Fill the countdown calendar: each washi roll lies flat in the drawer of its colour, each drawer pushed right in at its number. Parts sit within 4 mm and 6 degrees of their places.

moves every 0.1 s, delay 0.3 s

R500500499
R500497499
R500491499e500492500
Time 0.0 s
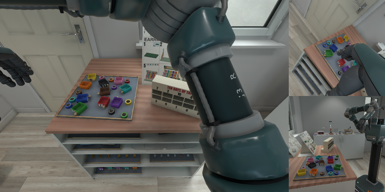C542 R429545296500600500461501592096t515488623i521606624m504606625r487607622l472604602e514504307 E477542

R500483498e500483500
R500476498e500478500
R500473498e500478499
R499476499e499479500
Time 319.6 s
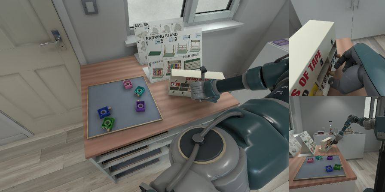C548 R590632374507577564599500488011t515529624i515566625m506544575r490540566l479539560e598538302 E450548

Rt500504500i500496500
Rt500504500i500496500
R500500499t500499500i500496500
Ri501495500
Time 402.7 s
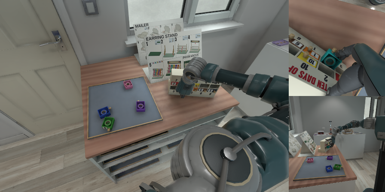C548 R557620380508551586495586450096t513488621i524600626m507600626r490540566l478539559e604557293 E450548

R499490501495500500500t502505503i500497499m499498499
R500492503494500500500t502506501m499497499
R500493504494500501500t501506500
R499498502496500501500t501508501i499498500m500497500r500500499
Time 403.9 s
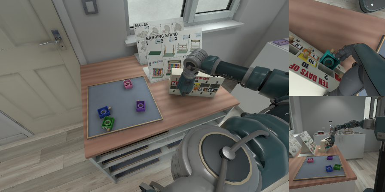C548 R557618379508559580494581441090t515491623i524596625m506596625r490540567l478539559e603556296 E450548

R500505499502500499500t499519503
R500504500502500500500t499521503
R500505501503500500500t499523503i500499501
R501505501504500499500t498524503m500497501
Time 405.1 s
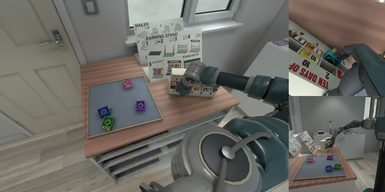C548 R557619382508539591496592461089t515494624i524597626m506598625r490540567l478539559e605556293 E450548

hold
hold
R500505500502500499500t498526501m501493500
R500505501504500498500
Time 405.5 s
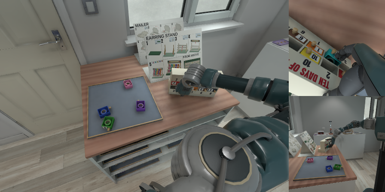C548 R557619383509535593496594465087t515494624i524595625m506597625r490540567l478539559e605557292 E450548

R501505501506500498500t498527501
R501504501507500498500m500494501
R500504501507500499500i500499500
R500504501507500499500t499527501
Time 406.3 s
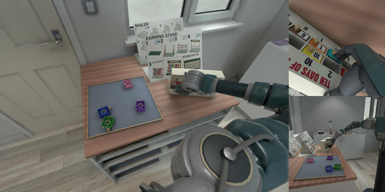C548 R558619384509523597498597477082t514497624i524594625m507594625r490540567l478539559e605558290 E450548

hold
Rt500524501m499498501
hold
Rt500523501
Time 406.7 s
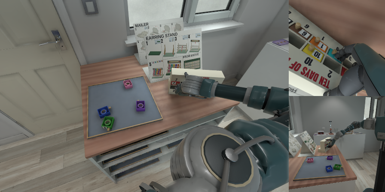C548 R557619384509516598499599484083t514498625i524596625m507595625r490540567l478539559e605560290 E450548

Rm499498501
R500503500500501500500
R500502499499501500500t500522501m499499502
R500500498497500500500
R499497497495500500500m499499501
R499494496492501501500t500520501e501497499
R499492494490501501500t500517500m500501499
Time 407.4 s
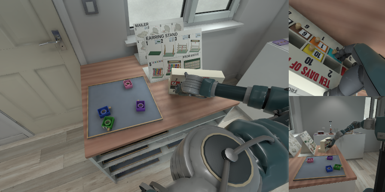C548 R558619384510517598499599483082t514498625i524596625m507595626r490540567l478539559e605559290 E450548

R499490490487500501500t500514500
R498489486483500501500t501510500
R497489486481501502500t501506500m500501499
R495489488481502502500t501498499i500497500m500498499
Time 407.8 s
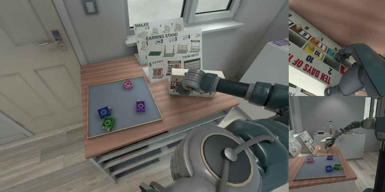C548 R558617382510527596498596473074t514506626i524596625m506594627r490540567l478539559e605558289 E450548

R489493491483505501500t500489499i500492500m500493500
R482498493485509499500t500494499i500497500m500497500r500500499
R477502495487513498500t500509499i500497501m500496500r500500498l501500499
R475504496489515497500t500500499i500498500r500500499l501500500
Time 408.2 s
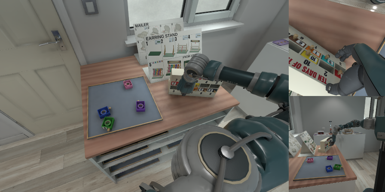C548 R557614377510551586495586450067t515513625i524595625m506595625r490540567l478539559e605555291 E450548

R475505496489515497500t500501500i500497500m500495500
R475506496489515498500t500497500i500498499m500495500r500500501l500500501
R476506497489516499500i500496500
R477506497489516499500t500504500i500499500
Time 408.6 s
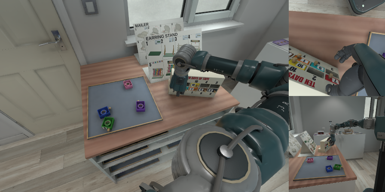C548 R549615374524566571487575435062t515512624i524589626m506589625r490540565l479539559e598554305 E450548

R477505497489516500500t501518498i499492500m500492499r500500498l500500498
R477505496489516501500t500499500i500498500m501499500r500500499l500499500
R478505496489516502500t500494500r500500501l500500501
R478506497490516502500r500500501l500500501
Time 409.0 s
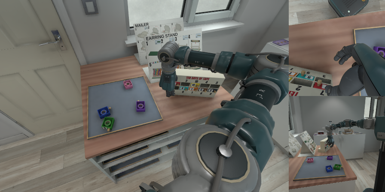C548 R540618372540575552473564428060t515510624i524586626m506585625r490540566l479539560e588554318 E450548

R479506497490516502500
R479505497490516503500
R480505497490516504500
R480505497491516504500
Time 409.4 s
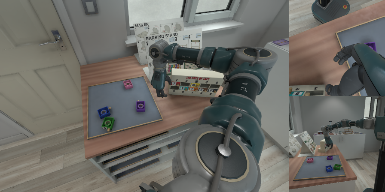C548 R531621370549582529455552428057t515511624i524583626m507583625r490540566l479539560e578554327 E450548

R480506497491516504500
R480505497491516504500
R481505496492516505500
R482506496492516505500
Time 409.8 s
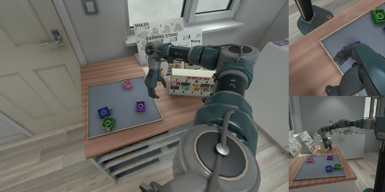C548 R522623368549587505436540434059t515510624i524583626m507583625r490540566l479539560e571555332 E450548

R482506496492517506500
R482506497493517506500
R482505497493517506500
R482505496493517507500
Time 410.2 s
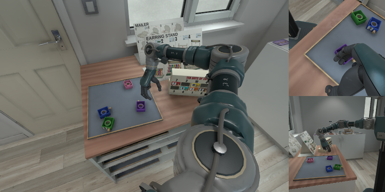C548 R514626366542589482420527447059t515510624i524583626m507583625r490540566l479539560e566556335 E450548

R482505496494517507500
R484506496494517507500
R484506496494516507500
R486505496495515506500
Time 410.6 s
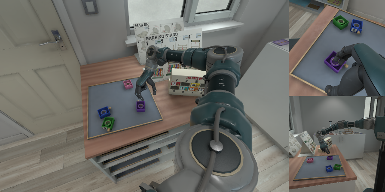C548 R505629365527589464407515466059t515510624i524583626m507583625r490540566l479539560e565558335 E450548

R489503496497511505500
R493502497498508503500
R496501498499504502500
hold
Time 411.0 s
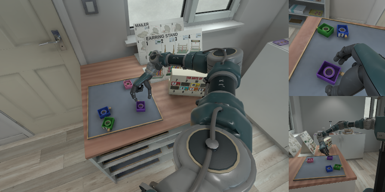C548 R498631363509587452401504488059t515510624i524583626m507583625r490540566l479539560e566559334 E450548

hold
hold
hold
hold
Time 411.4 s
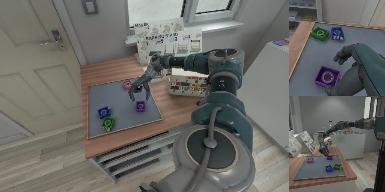C548 R495632363503586449400500495059t515510624i524583626m507583625r490540566l479539560e567559334 E450548

R501499497
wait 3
R500501499
R500504499
R500510499
R501515499
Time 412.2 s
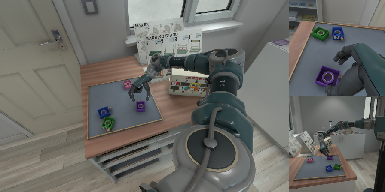C548 R496632362503586449400500495059t515510624i524583626m507583625r490540566l479539560e567559334 E450548

R501517499
R500516498t500504500i500497500m500497500e492503504
R500512498t500507500i500492500m500492500e492500504
R500507499i500489500m500490500e495501502
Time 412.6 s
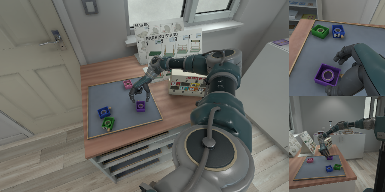C548 R496636362503586449400500495059t515510624i524583626m507583625r490540566l479539560e566560335 E450548

Rt500505500i500495500m500495500
Rt500501500i500500499m499500500
Rt500509499i499497499m499497499r500500499l500500499
Rt501517498i499492499m499493498r500500497l501500497
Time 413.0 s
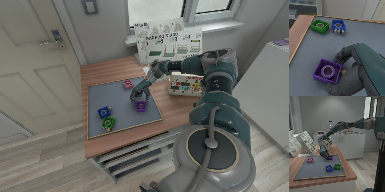C548 R496641362503586449400500495047t515515624i524576626m507577625r490540566l479539560e564560336 E450548

Rt501521496i499489499m500490497
Rm500490497r500500497l501501497
Rt501521496i499488498m500488497r500500497
Rr500500497l500500498
Rr500500497l500500498
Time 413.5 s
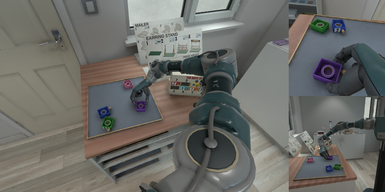C548 R496641362503586449400500495044t515517624i524576625m506576625r490540564l479539557e563561336 E450548

R500496499
R500491499r500501497l500501498
R500481498
R501475498501499500500
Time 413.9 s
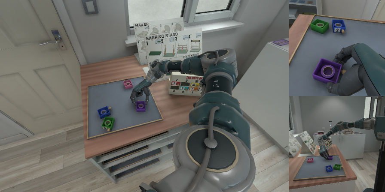C548 R496641362503586449400501495043t515517624i524575625m506575625r490540560l479540554e564561336 E450548

R504475498500497500500t501522495r499501498l500501498
R508479499500493500500
R513487500500488500500
R517493500500485500500r500502499
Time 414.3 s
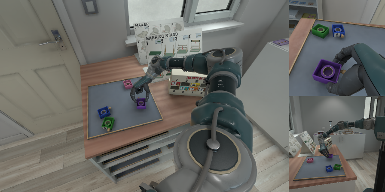C548 R496634363503587450400501494043t515517624i524575625m506575625r490541558l479541552e566559335 E450548

R520497499499483500500
R520497498500482500500
R520498498500482500500
R521498499500482499500
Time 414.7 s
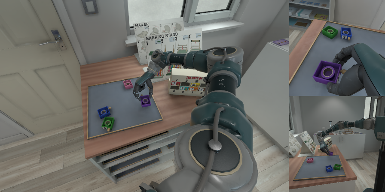C548 R503629363512586451403500477043t515517624i524575625m506575625r490542556l478542551e566558335 E450548

R521498499500482499500
R520498498500482500500
R520498498500482500500
R519498498500483500500
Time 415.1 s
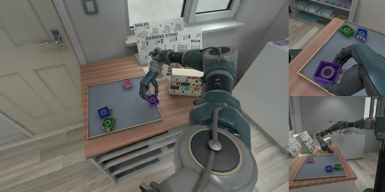C548 R512629363525586456412500452043t515517624i524575625m506575625r490543556l478542551e563559336 E450548

R514498499500487500500
R509498499500492499500
R504498498500496499500
R502499498
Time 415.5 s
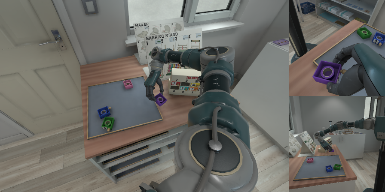C548 R520628363534586463427500432043t515517624i524575625m506575625r490543556l478542551e561559337 E450548

hold
hold
B501501500
B506508500
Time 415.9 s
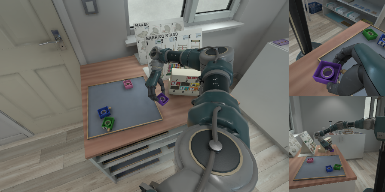C548 R522628364537586465430500428043t515517624i524575625m506575625r490543556l478542551e561559337 E450548

B513520500
B520531501
B521533501
B516524501
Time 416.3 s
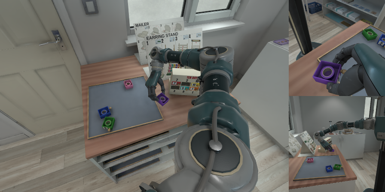C548 R522628363536586465430500428043t515517624i524575625m506575625r490543556l478542551e560559337 E450548

B507510500
hold
hold
hold
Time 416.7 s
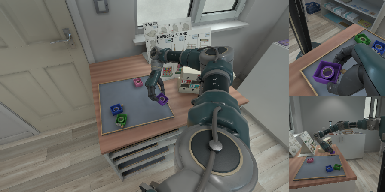C548 R523627364537586465430501428043t515517624i524575625m506575625r490543556l478542551e564559338 E450548

hold
hold
hold
hold
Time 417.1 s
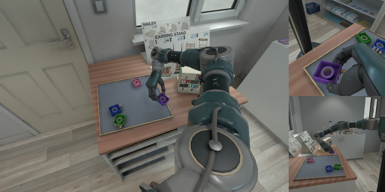C548 R522628364536586465430500428043t515517624i524575625m506575625r490543556l478542551e560559337 E450548

hold
R503499498500497500500
R506498498500494500500
R512498498500489500500
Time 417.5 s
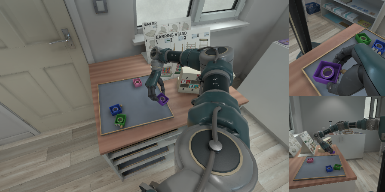C548 R522628364537586465430500428043t515517624i524575625m506575625r490543556l478542551e561559337 E450548

R518498498500485500500
R521498498500483500500
R522497498500482500500
R523497498500481500500
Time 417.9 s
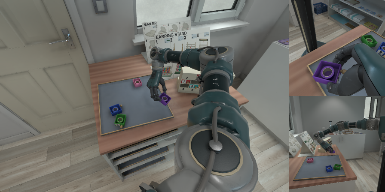C548 R526627364540586469439500421043t515517624i524575625m506575625r490543556l478542551e561559337 E450548

R523498498500481500500
R523498497500481499500
R522498497500481499500t503522496m500489498
R522498497500481500500
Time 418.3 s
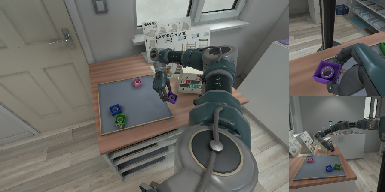C548 R536627364547586481462500407043t515517624i524575625m506575625r490543556l478542551e563558336 E450548

R523497498500481500500
R523497498500482500500
R523498498501482500500
R523498497500481500500
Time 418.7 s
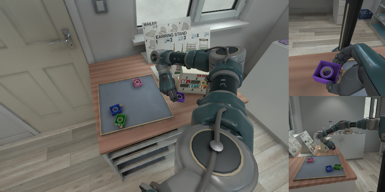C548 R545626364550586494489499401043t516517624i524575625m507575626r490543556l478542551e567557334 E450548

R523498497500481499500
R523497498500481499500t501521495m499490497
R523497498500482500500
R524498498500482500500
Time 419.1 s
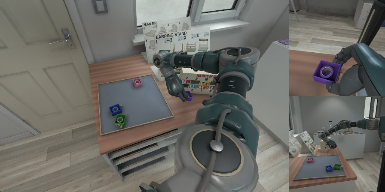C548 R555625365550586508516500401043t516517624i524575625m507575626r490543556l478542551e573556330 E450548

R524498498500482500500
R523498498500482500500t501522495
R522497498501482500500
R522498498501483499500e519497481
